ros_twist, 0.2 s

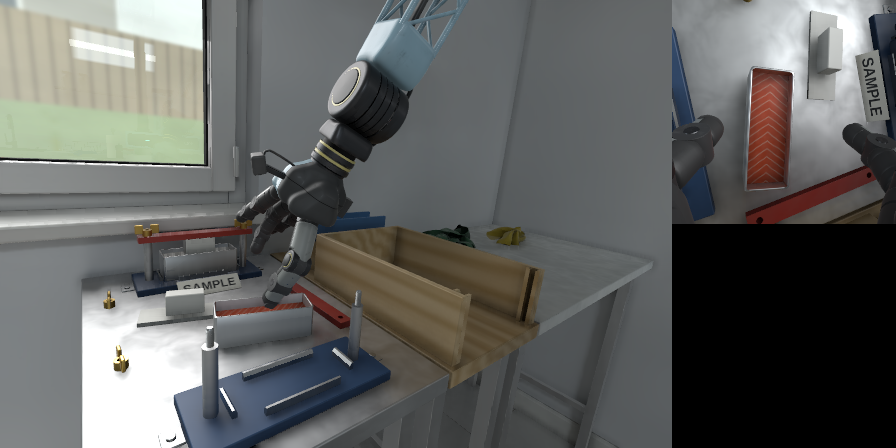R 698 0 968, 43 22 -88, 80 -54 26, 108, tips 0 -67 176, 30 123 159, 0 64 178, -30 123 159. Camera 345 354 1147, 53 -82 -21, -83 -56 7

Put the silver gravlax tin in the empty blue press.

twist: {linear: {x: 0.000, y: -0.005, z: -0.050}, angular: {x: 0.00, y: 0.00, z: 0.00}}
gripper: {position: 0.095}
thumb: {thumb_x: 0.000, thumb_y: 0.048, thumb_z: 0.001}
index: {index_x: 0.000, index_y: -0.006, index_z: 0.002}
middle: {middle_x: 0.000, middle_y: -0.032, middle_z: 0.000}
ring: {ring_x: 0.000, ring_y: -0.006, ring_z: 0.002}
